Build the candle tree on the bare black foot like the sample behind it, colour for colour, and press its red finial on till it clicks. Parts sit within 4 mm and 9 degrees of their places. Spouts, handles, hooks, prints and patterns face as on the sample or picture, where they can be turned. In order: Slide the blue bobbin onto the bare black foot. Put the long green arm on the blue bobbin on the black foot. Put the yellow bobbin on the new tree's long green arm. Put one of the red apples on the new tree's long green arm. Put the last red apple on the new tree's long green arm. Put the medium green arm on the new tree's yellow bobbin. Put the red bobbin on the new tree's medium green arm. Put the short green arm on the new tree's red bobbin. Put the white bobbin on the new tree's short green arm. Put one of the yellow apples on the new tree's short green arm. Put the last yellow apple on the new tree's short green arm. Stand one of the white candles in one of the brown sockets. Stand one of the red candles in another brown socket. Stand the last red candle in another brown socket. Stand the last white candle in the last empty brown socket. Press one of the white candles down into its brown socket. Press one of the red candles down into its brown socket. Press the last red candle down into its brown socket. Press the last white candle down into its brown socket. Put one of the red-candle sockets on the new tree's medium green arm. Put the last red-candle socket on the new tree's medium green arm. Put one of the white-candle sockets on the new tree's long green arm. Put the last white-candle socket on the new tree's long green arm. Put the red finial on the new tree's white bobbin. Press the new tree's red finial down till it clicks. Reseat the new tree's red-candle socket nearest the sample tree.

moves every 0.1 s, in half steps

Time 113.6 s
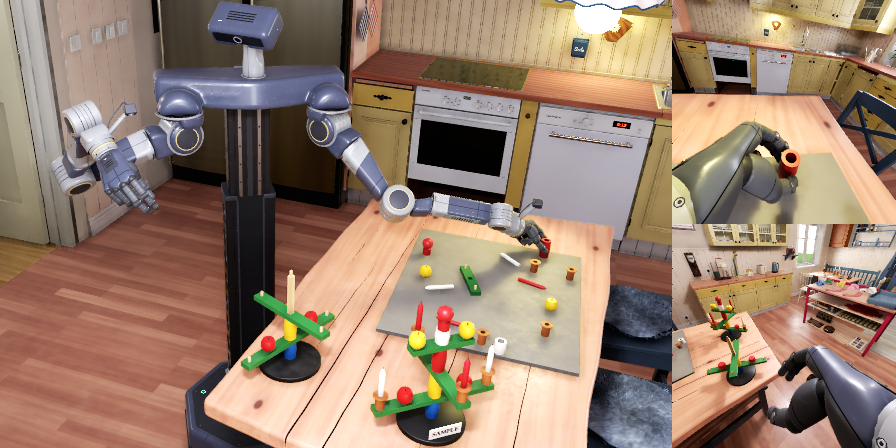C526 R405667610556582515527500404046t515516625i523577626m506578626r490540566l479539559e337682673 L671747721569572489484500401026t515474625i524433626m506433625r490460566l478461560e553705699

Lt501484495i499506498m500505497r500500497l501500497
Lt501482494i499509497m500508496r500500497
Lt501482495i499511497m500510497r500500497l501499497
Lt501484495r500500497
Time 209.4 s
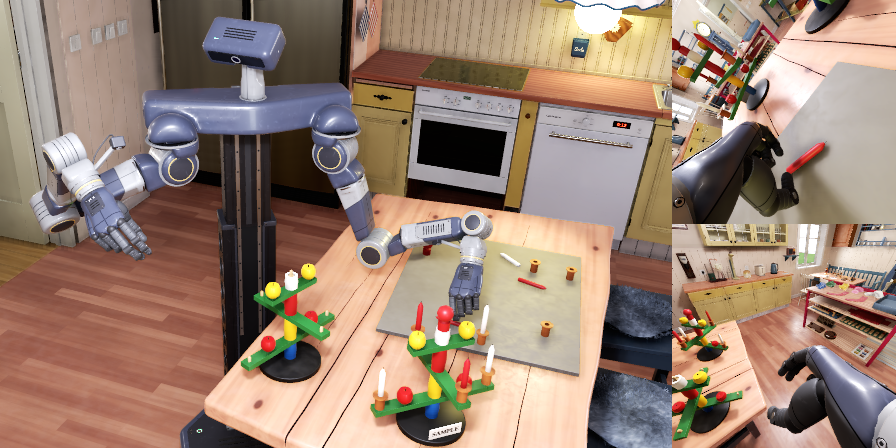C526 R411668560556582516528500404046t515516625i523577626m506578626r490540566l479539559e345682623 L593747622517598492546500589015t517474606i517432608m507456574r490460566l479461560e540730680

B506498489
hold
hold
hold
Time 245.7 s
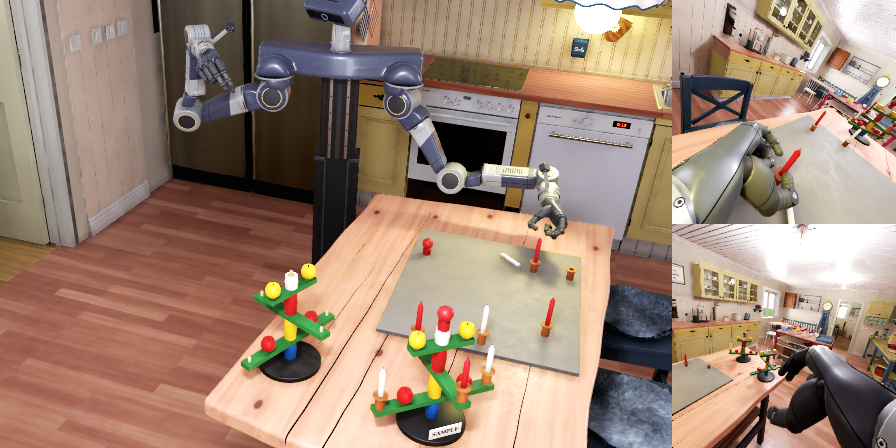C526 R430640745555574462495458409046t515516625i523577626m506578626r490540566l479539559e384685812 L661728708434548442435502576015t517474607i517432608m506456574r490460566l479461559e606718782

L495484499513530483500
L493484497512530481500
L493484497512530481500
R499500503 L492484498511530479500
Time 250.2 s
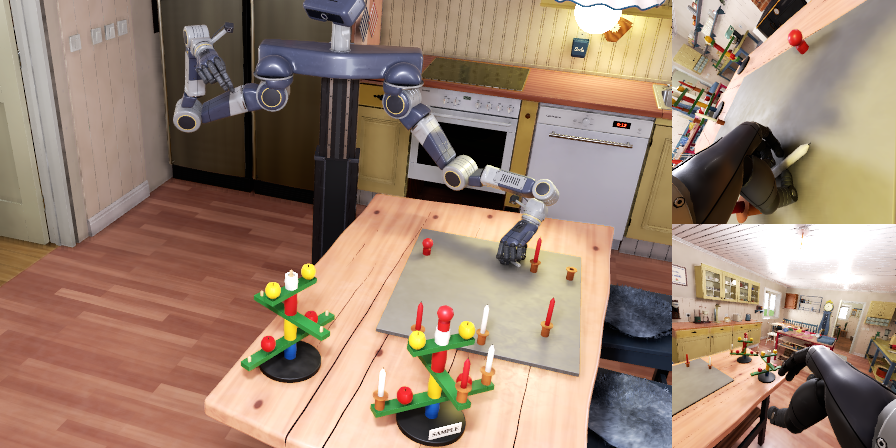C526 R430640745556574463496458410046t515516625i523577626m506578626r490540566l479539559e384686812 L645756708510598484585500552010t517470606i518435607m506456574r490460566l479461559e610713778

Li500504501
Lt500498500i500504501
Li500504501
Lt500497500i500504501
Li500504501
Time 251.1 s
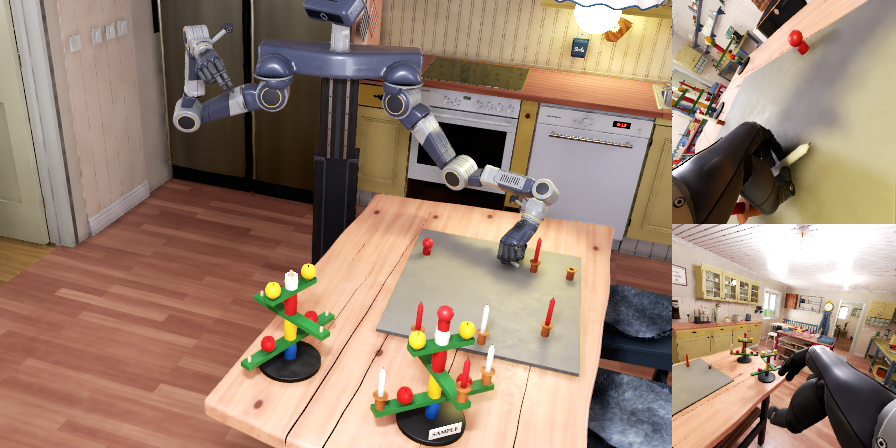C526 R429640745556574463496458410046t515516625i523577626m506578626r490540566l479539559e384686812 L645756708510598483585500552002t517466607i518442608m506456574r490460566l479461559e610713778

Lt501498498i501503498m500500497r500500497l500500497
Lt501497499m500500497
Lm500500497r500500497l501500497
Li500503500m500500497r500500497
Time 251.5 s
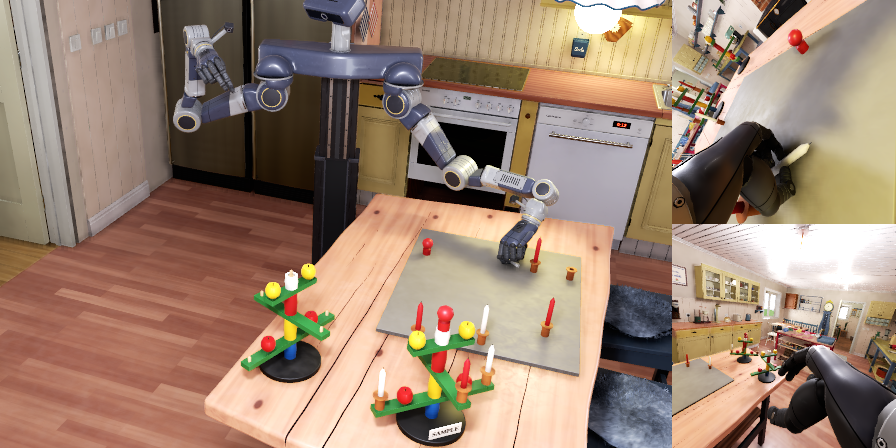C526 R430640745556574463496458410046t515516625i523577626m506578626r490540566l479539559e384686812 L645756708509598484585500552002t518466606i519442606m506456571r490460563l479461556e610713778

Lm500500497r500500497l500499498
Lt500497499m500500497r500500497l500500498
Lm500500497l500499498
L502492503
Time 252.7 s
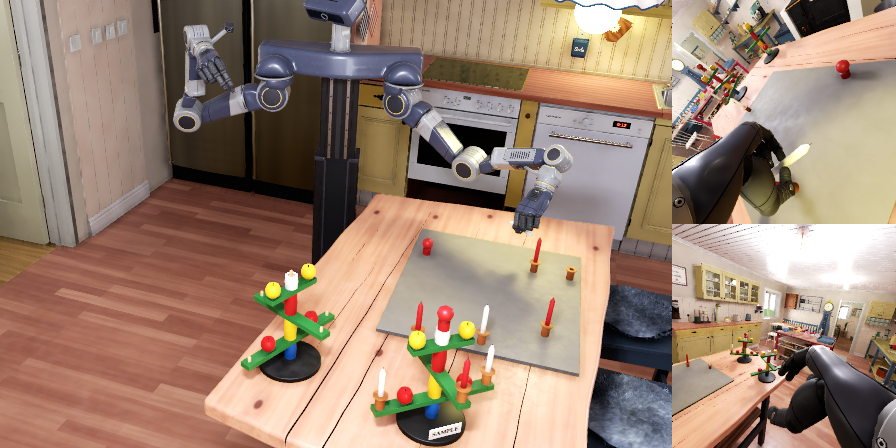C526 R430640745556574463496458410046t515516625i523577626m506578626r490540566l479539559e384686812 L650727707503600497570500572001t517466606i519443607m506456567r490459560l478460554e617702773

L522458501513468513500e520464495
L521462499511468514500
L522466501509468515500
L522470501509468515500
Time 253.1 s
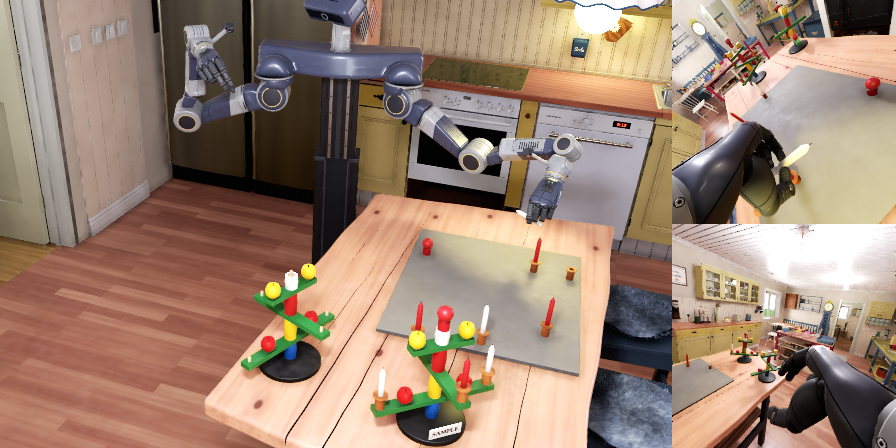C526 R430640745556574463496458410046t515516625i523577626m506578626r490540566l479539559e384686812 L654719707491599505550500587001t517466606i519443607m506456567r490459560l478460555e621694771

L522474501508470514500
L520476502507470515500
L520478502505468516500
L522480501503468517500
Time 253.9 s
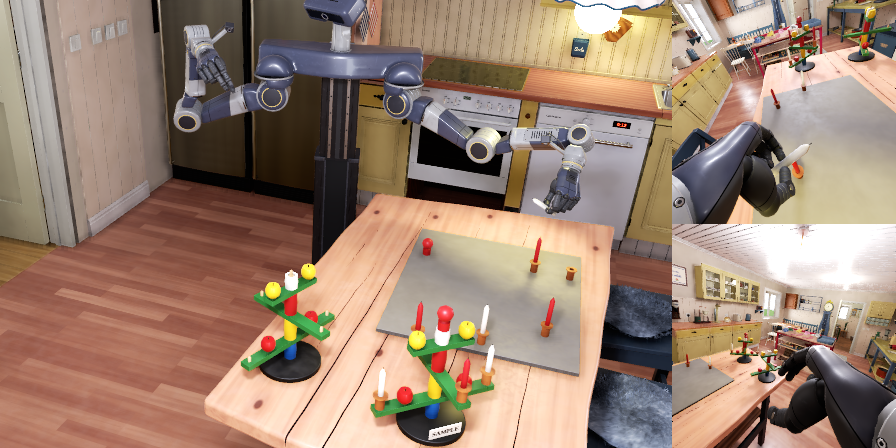C526 R430640745556574463496458410046t515516625i523577626m506578626r490540566l479539559e384686812 L663710707463593502504499600001t517466606i519443607m506456567r490459560l478460555e625685771

L521488504499468517500
L519490505499468517500
L519490505499468517500
L518492503496470516500
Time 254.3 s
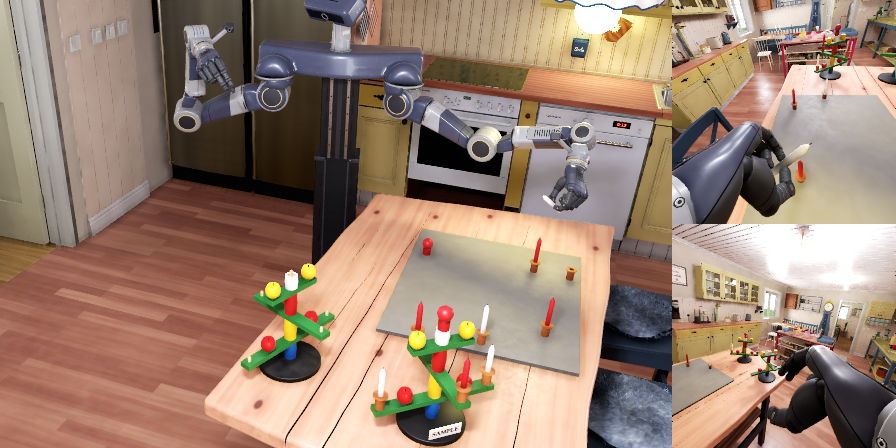C526 R430640745556574463496458410046t515516625i523577626m506578626r490540566l479539559e384686812 L667707707451587491480499598001t517466606i519443607m506456567r490459560l478460555e626685773

L519494505494470518500
L518494506494468518500
L518494506493468516500
L518496506492468517500
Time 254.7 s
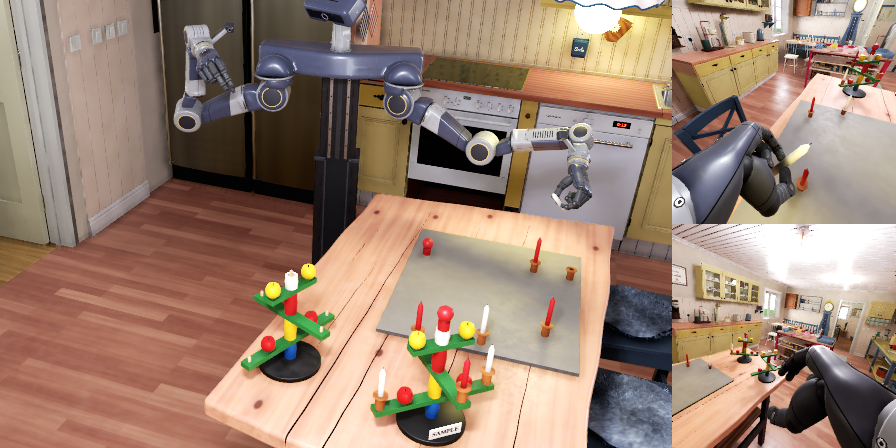C526 R430640745556574463496458409046t515516625i523577626m506578626r490540566l479539559e384686812 L671706707444579475457499590001t517466606i519443607m506456567r490459560l478460555e625690776

L519498505490468515500
L518500506490470515500
L518502506489470513500
L518502506488468514500
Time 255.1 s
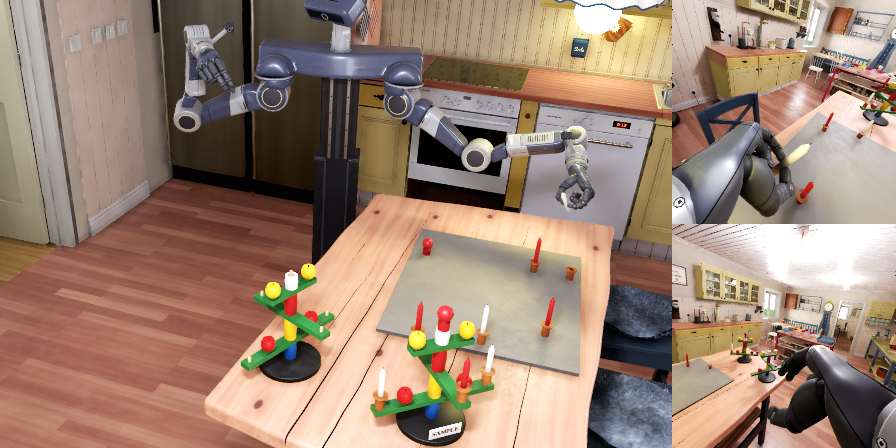C526 R430640745556574463496458409046t515516625i523577626m506578626r490540566l479539559e384686812 L675706707444569455437499577001t517466606i519443607m506456567r490459560l478460555e622698778

L515504505488468514500
L515504505487470513500
L515506505486470511500e474542511
L515508505485468509500
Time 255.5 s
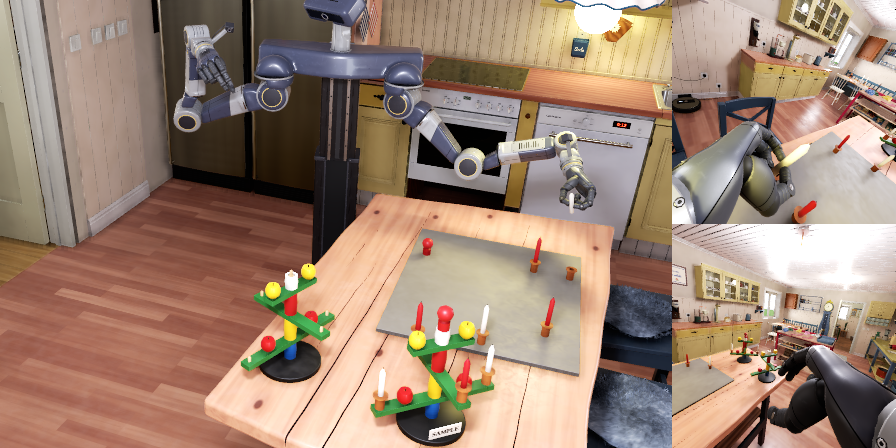C526 R430640745556574463496458409046t515516625i523577626m506578626r490540566l479539559e384686812 L679707706450558436420498560001t517466606i519443607m506456567r490459560l478460555e617706779

L515512505485468509500
L514514503485468509500
L512516504484468508500
L512518504483470506500
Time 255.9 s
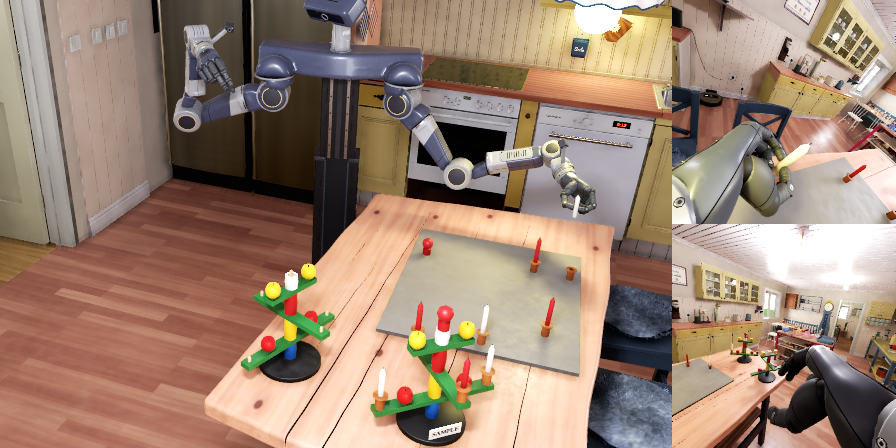C526 R430640745556574463496458410046t515516625i523577626m506578626r490540566l479539559e384686812 L683710706465547419408498539001t517466606i519443607m506456567r490459560l478460555e609716780

L514520503483470506500
L513526502483468506500
L514530503482468504500
L513538502480468503500
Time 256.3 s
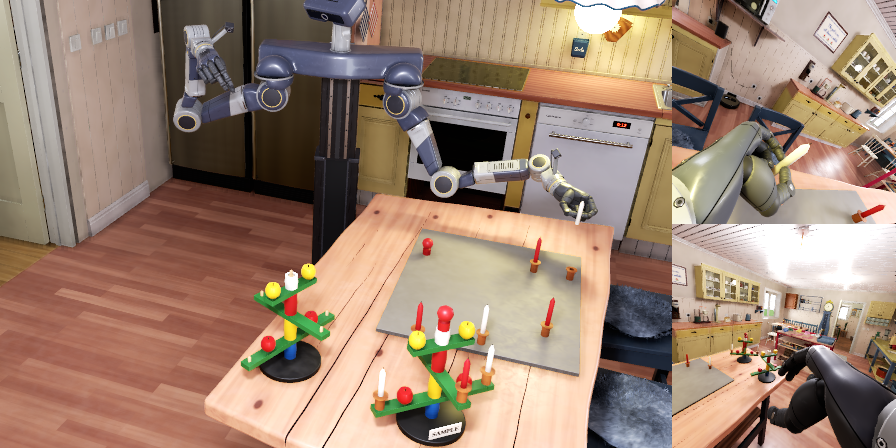C526 R430640745556574463496458410046t515516625i523577626m506578626r490540566l479539559e384686812 L687714706481535408402498519001t517466606i519443607m506456567r490459560l478460555e599723780

L513548502482468501500
L511562503484470500500
L510574501486474499500
L508574502488482500500
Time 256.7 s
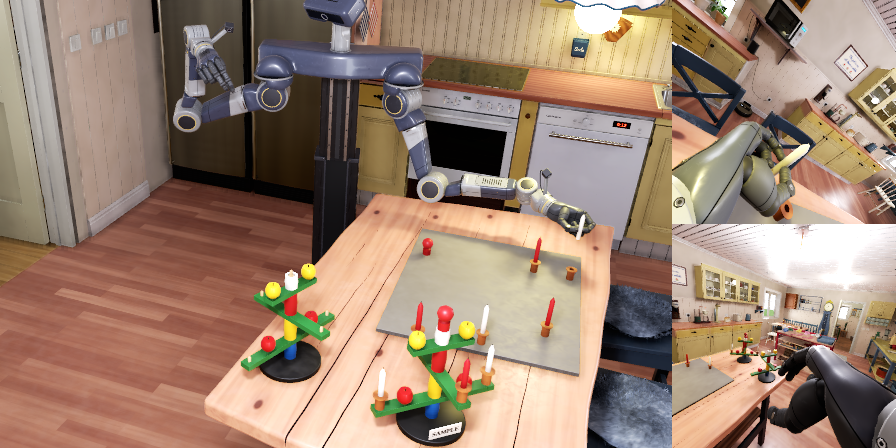C526 R430640745556574463496458409046t515516625i523577626m506578626r490540566l479539559e384686812 L691728706505522402400498494001t517466606i519443607m506456567r490459560l478460555e589728781

L505558504494490501500
L502536503
L501514502500498500500
hold
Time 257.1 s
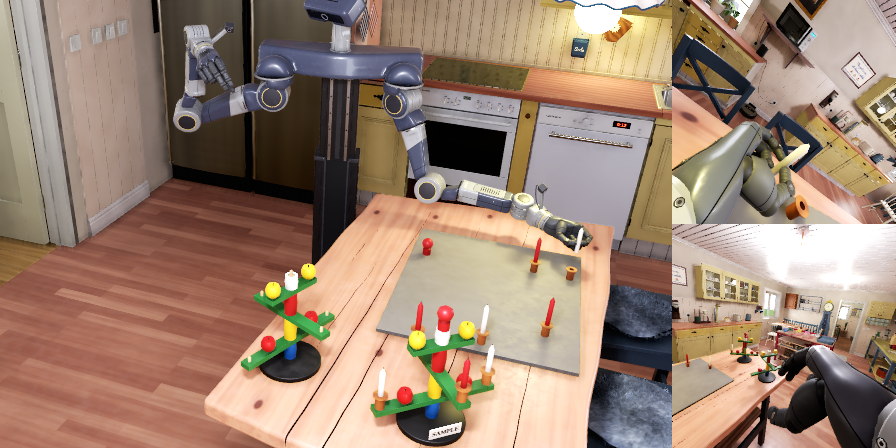C526 R430640745556574463496458410046t515516625i523577626m506578626r490540566l479539559e384686812 L692737706510519402401497490001t517466606i519443607m506456567r490459560l478460555e588729781

hold
hold
L492498484
L484500465
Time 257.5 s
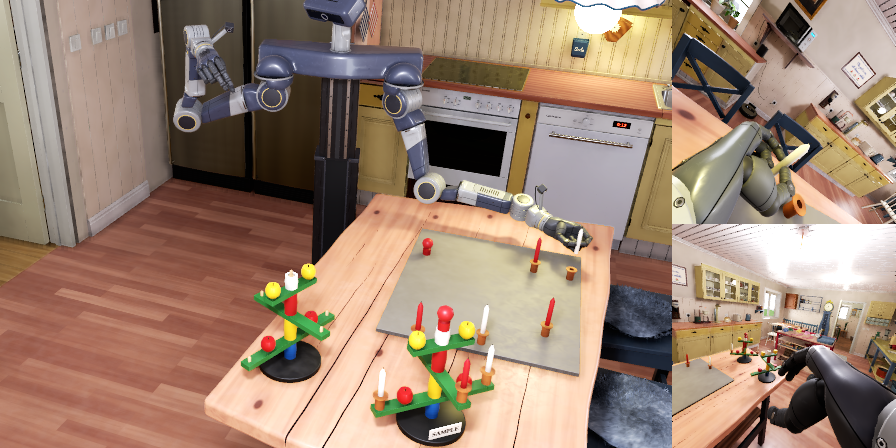C526 R430640745556574463496458410046t515516625i523577626m506578626r490540566l479539559e384686812 L691737705510519402401497490001t517466606i519443607m506456567r490459560l478460555e588729781

L479502454
L479502450
L478502448498500501500
L477504451
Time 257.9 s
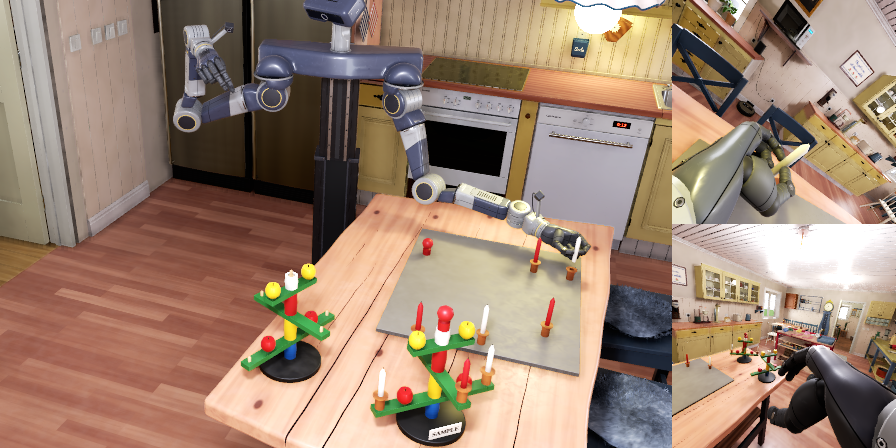C526 R430640745556574463496458409046t515516625i523577626m506578626r490540566l479539559e384686812 L686738692509519402401496490001t517466606i519443607m506456567r490459560l478460555e586728777

L482508462
L489508474
L494506487
hold
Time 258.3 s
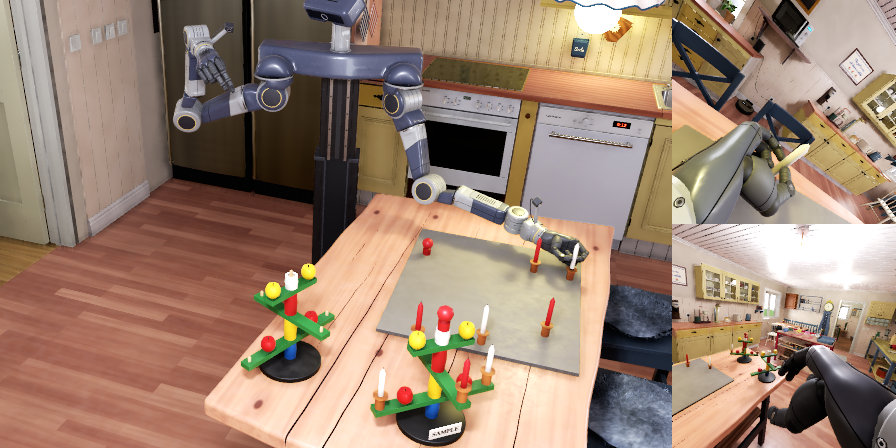C526 R430640745556574463496458410046t515516625i523577626m506578626r490540566l479539559e384686812 L683739687510518402401496490001t517466606i519443607m506456567r490459560l478460555e586727775

hold
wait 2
L499502503497500499500
L499504503
L502506503500500500500
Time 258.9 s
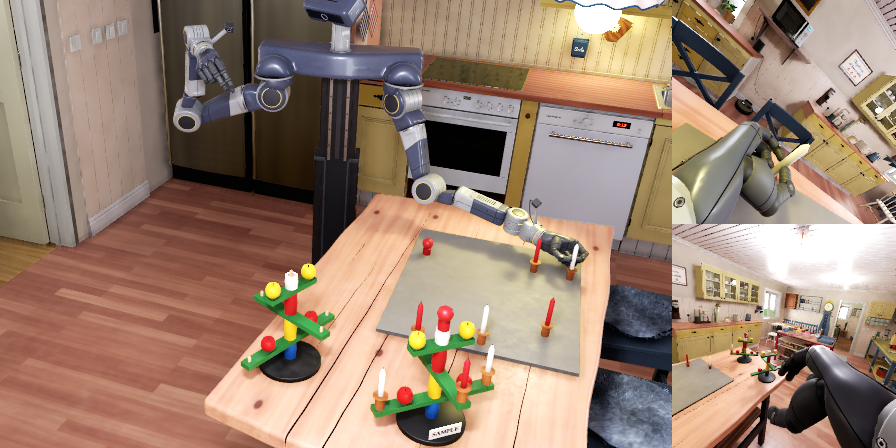C526 R430640745556574463496458410046t515516625i523577626m506578626r490540566l479539559e384686812 L683740687510517402401497490001t517466606i519443607m506456567r490459560l478460555e586727775

L501508502
L499508503
hold
hold
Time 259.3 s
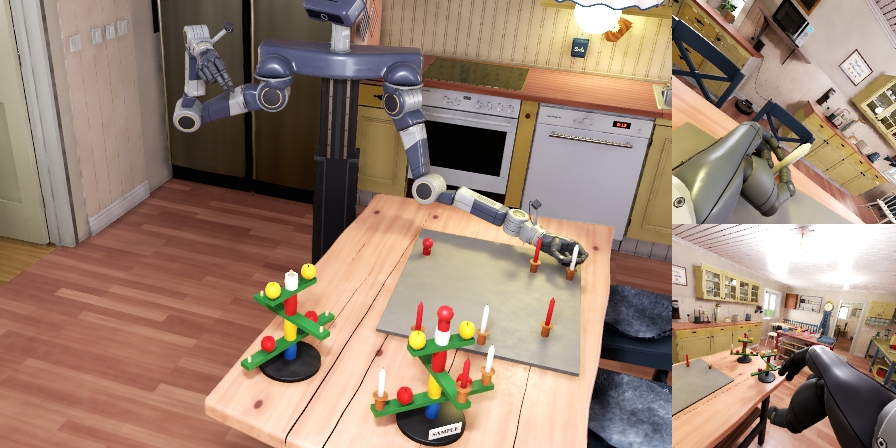C526 R430640745556574463496458410046t515516625i523577626m506578626r490540566l479539559e384686812 L683741687510518402401497490001t518466606i519443607m506456567r490459560l478460555e586727775

hold
Lt500499500i500501499
Lt500500501i500501500
Lt500502500i500499500
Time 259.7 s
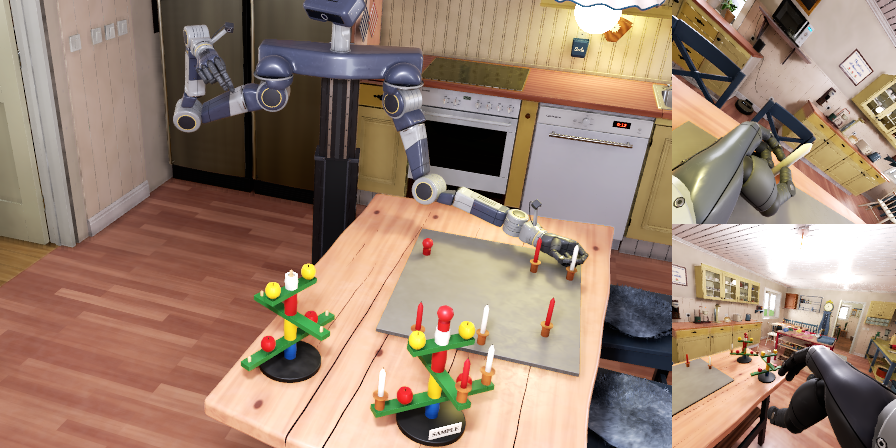C526 R430640745556574463496458410046t515516625i523577626m506578626r490540566l479539559e384686812 L683741687510518402401497490002t518466607i518442607m506456567r490459560l478460555e586727775

Lt500503500i500497500
Lt500504499i500496500
Li499494500m500500502r500500502l500500501
Lt500502500m500500504l501501502
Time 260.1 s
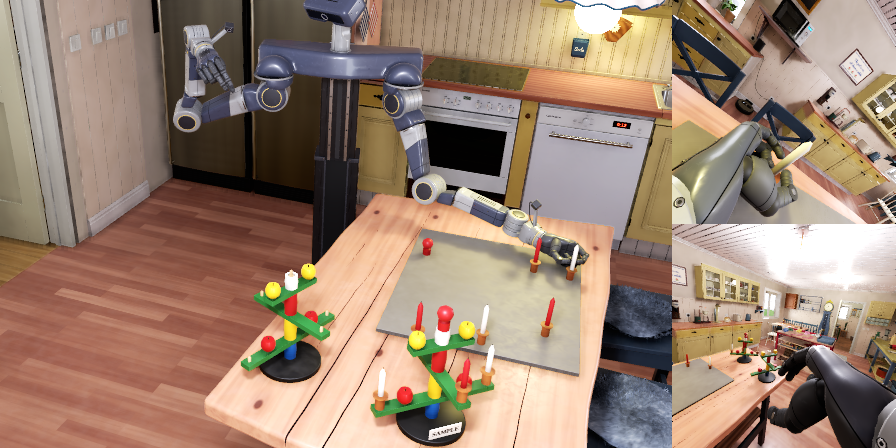C526 R430640745556574463496458409046t515516625i523577626m506578626r490540566l479539559e384686812 L683742687510518402401496490009t518471606i518437607m506457568r490459561l478460555e586727775

Lm500500505r500500503l501501503
Lm500500505
Lr500500502l500500502
Lr500500502l500500502
hold
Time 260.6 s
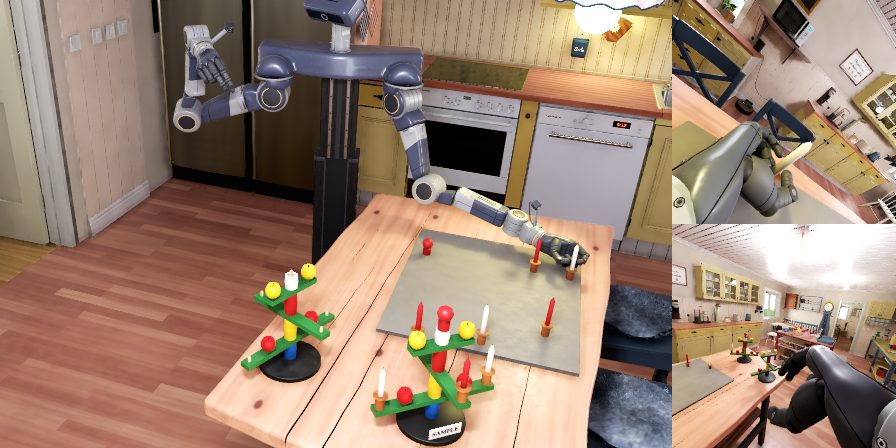C526 R430640745556574463496458410046t515516625i523577626m506578626r490540566l479539559e384686812 L683742687510518402401496490010t518471606i518435607m506457574r490459564l478461559e586727775

hold
L497498518r500501501
L496494535
L495488545r500501501
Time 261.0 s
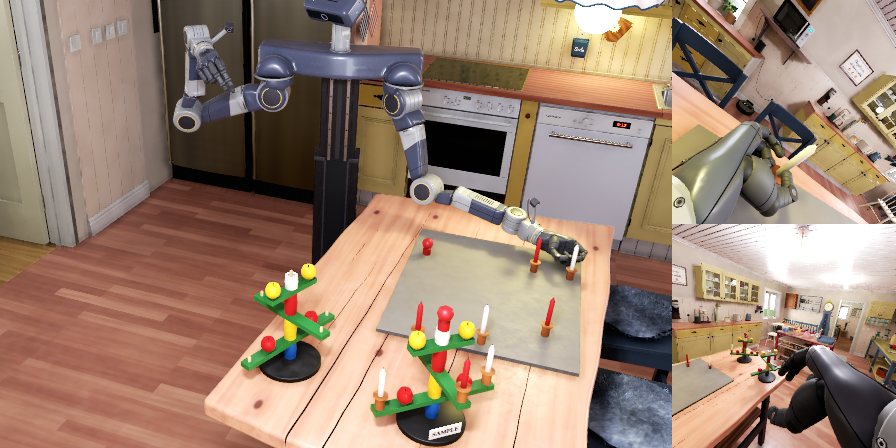C526 R430640745556574463496458409046t515516625i523577626m506578626r490540566l479539559e384686812 L683741692510518402401497490010t518471606i518435607m506457574r490460566l478461559e585729777

L495484545
L498478532
L499474514
L500484504
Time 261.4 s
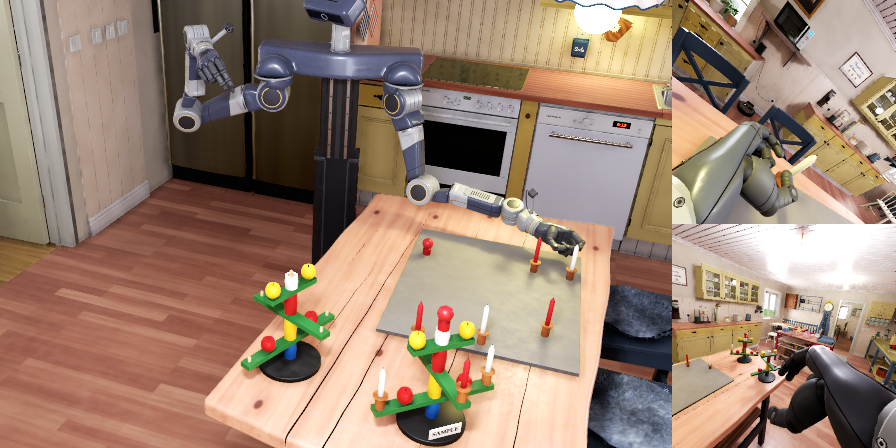C526 R430640745556574463496458410046t515516625i523577626m506578626r490540566l479539559e384686812 L682736697510518402401497490010t518471606i518435607m506457574r490460566l478461559e582731780

hold
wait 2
L499498503i500499501
L499498503t513494503i499494504m500500505r500500501
Lt535477500i498470511m498489532r500500517l501501506
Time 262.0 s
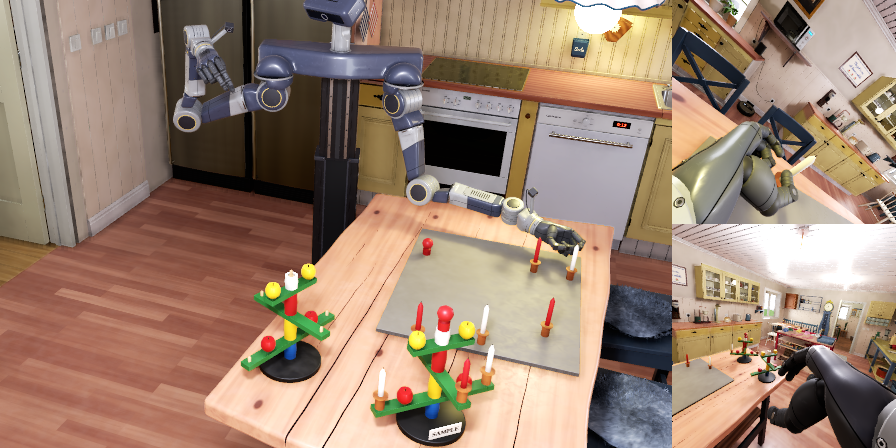C526 R430640745556574463496458410046t515516625i523577626m506578626r490540566l479539559e384686812 L682736697510518402401497490010t521470607i517433609m506457575r490460566l478461559e582731780

Lt545459489i501442502m497446551r496473548l496492530
Lt534447475i505434486m498402529r493421546l487457544
Lt507447467i509459483m500404493r493402514l479424523
Lt489462474i508485490r496425483l485427494
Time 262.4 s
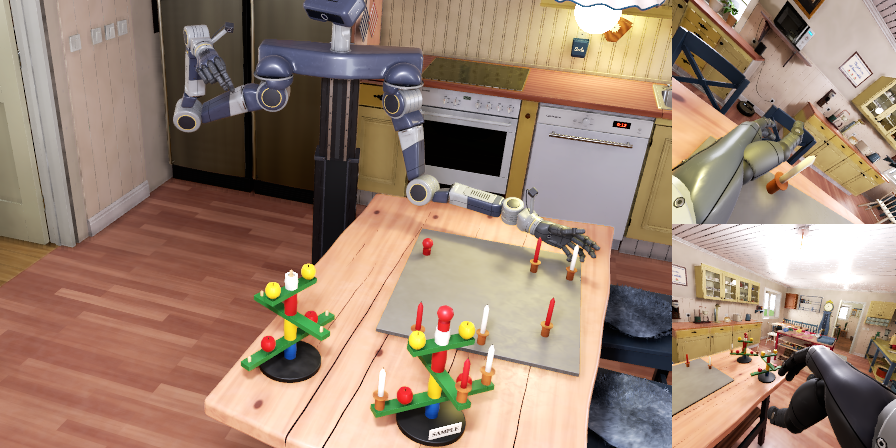C526 R430640745556574463496458410046t515516625i523577626m506578626r490540566l479539559e384686812 L682736697510518402401497490035t569415587i521364604m504366618r483389619l464421606e582731780

Lt488481486i506493493r499468480l496462485
Lt494494496i503494494m500495495r500489490l500487489
Lt497499501m500498498l500495495
L504498500506504499500
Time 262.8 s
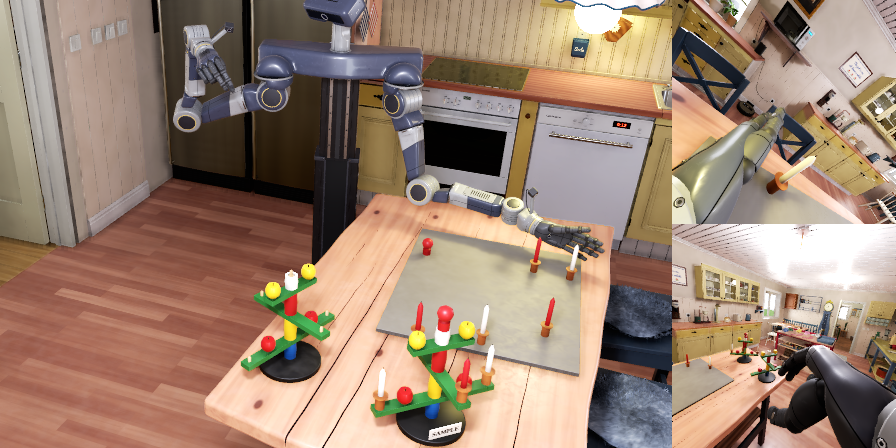C526 R430640745556574463496458410046t515516625i523577626m506578626r490540566l479539559e384686812 L682736697510518402401497490029t557396573i527357597m504347602r482355598l460379587e582731780

L508498498514510496500t498500502
L511496495519516493500t499500500
L515498493524518493500
L514498492527520491500
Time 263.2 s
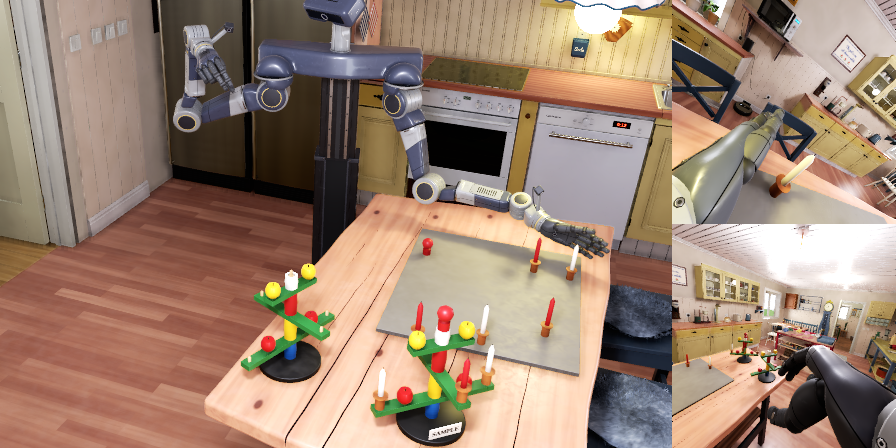C526 R430640745556574463496458410046t515516625i523577626m506578626r490540566l479539559e384686812 L684736696502528404400501498029t555396574i527357597m504347602r482355598l460378586e588728779

L514496492528520488500t501500500
L513496490527518486500
L510498489527518486500
L508498490527518486500
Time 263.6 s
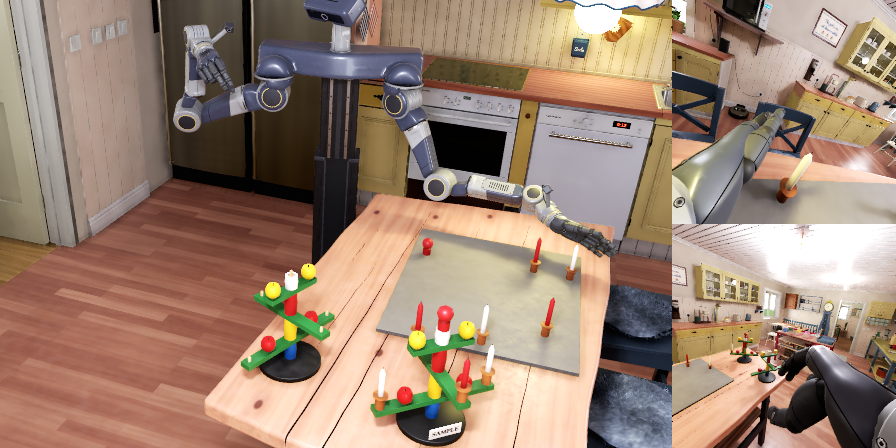C526 R430640745556574463496458410046t515516625i523577626m506578626r490540566l479539559e384686812 L687737693491550414402510516030t556396574i527357597m504347602r482355598l460378586e596723776

L508496490526518484500
L508496490526518482500
L507496489525518480500
L504498488523516479500
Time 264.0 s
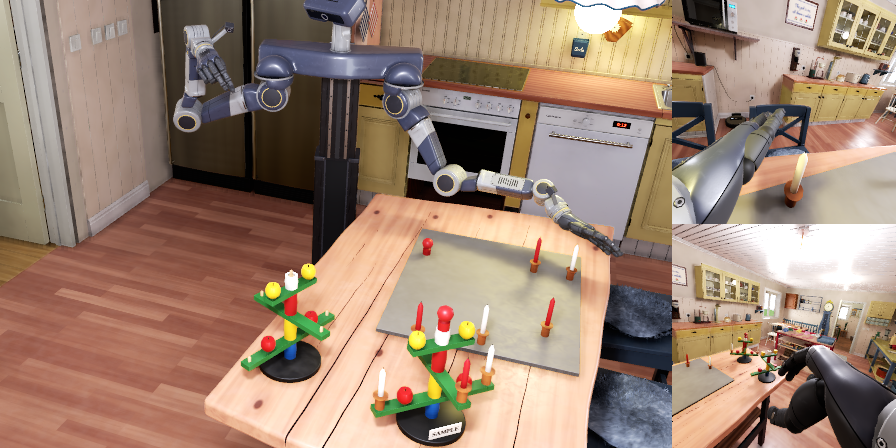C526 R430640745556574463496458410046t515516625i523577626m506578626r490540566l479539559e384686812 L688737691488568428407518533030t556396574i527357597m504347602r482355598l460378586e603718775

L502498487523516479500
L501498486523516477500
L499496487520514476500
L496498486519514474500
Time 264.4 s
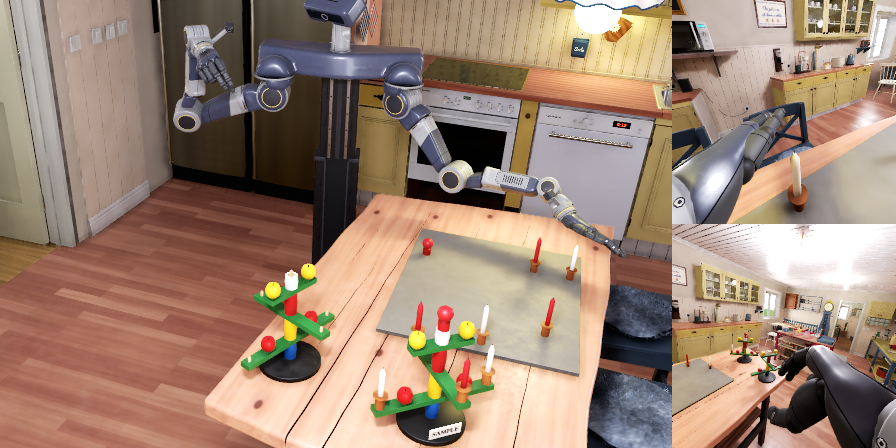C526 R430640745556574463496458410046t515516625i523577626m506578626r490540566l479539559e384686812 L689738688493581441416527547030t556396574i527357597m504347602r482355598l460378586e606714773

L495498484519514474500
L495498484518514472500
L493498485516514472500
L491500485515512470500e499502503
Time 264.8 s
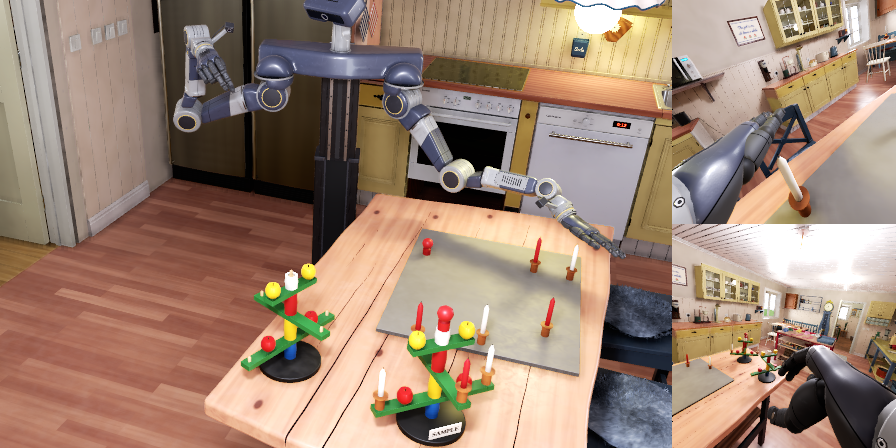C526 R430640745556574463496458410046t515516625i523577626m506578626r490540566l479539559e384686812 L688738685506588454429536560030t556396574i527357597m504347602r482355598l460378586e607713772

L488502484515512470500
L489502486513512471500
L489500486509510473500
L489500490505506478500
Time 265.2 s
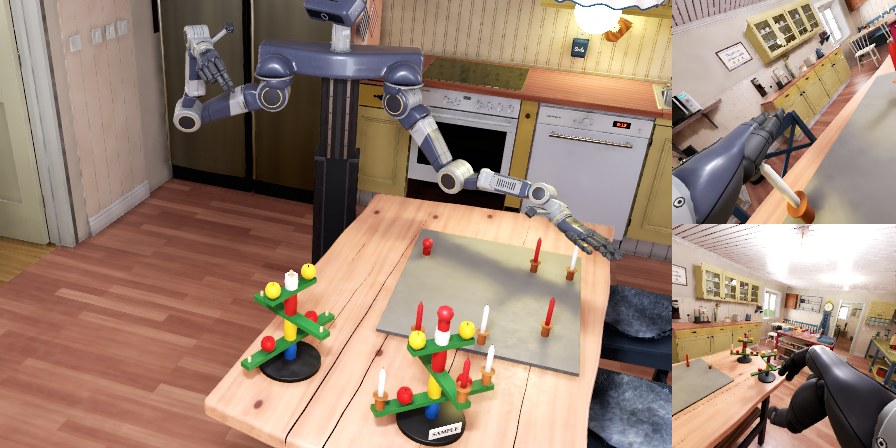C526 R430640745556574463496458410046t515516625i523577626m506578626r490540566l479539559e384686812 L687738681522589461443544570030t556396574i527357597m504347602r482355598l460378586e606714773

L491500494502504485500
L496498498500502493500
hold
hold
hold
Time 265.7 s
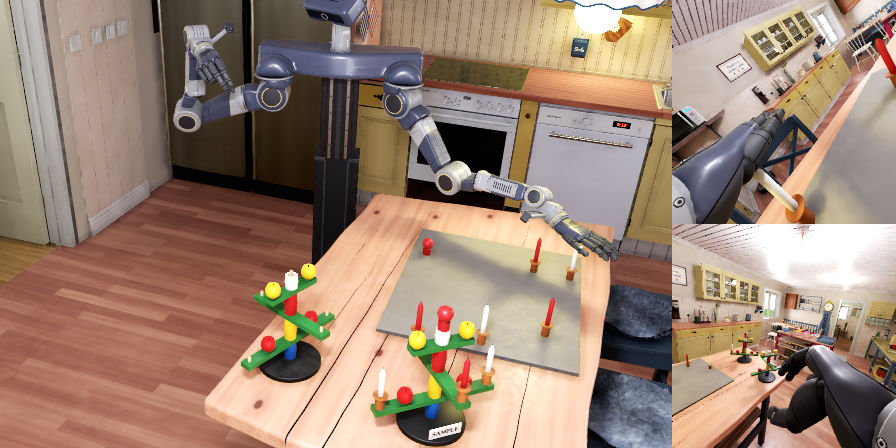C526 R430640745556574463496458410046t515516625i523577626m506578626r490540566l479539559e384686812 L686739680528588462448547571030t556396574i527357597m504347602r482355598l460378586e604715773

hold
L499500503
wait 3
L499516503
L499532503
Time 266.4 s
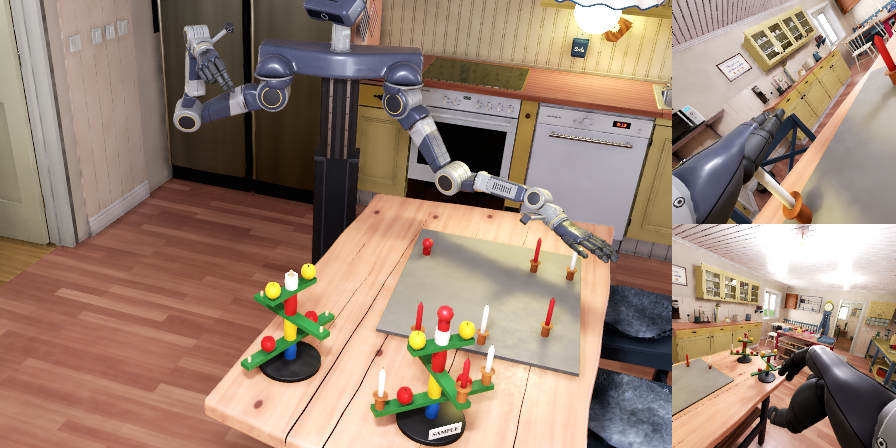C526 R430640745556574463496458410046t515516625i523577626m506578626r490540566l479539559e384686812 L686741680527588462448547571030t556396574i527357597m504347602r482355598l460378586e604716773

L499532503
L501522502
L501518502
L499518503
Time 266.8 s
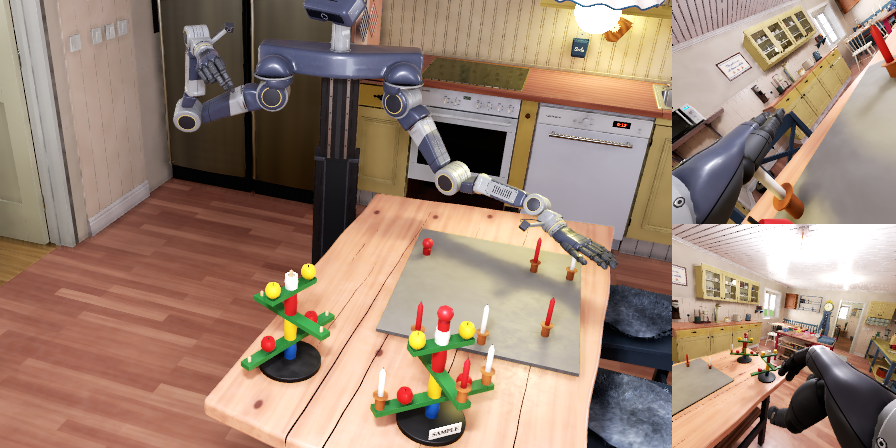C526 R430640745556574463496458410046t515516625i523577626m506578626r490540566l479539559e384686812 L686745680528588461448548571030t556396574i527357597m504347602r482355598l460378586e604716773

L496526505
L496536505
L497546502
L497556502
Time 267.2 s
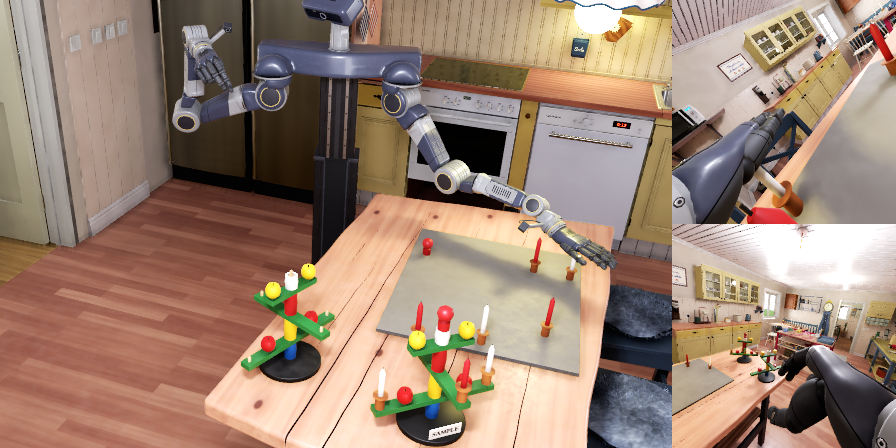C526 R429640746556574463496458410046t515516625i523577626m506578626r490540566l479539559e384686812 L686746680529588461448548571030t556396574i527357597m504347602r482355598l460378586e604715773

L495564503502502503500
L495562503
L495552503
L491548505
